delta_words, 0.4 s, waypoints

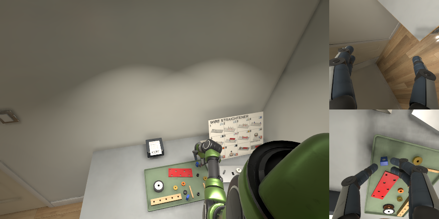R 222 908 571, 0 100 0, 49 0 -87, 28, tips 0 -23 146, 12 22 147, -12 22 146. L -427 734 90, -48 67 56, 44 74 -51, 126, tips 0 75 145, 12 -74 147, -12 -74 147. Base. Camera 1771, 0 63 77, 100 0 0

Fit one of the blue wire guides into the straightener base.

R down 23 ccw 1 close 1t500500500i500500500m500500500 L right 0 tipaway 0 B500500500
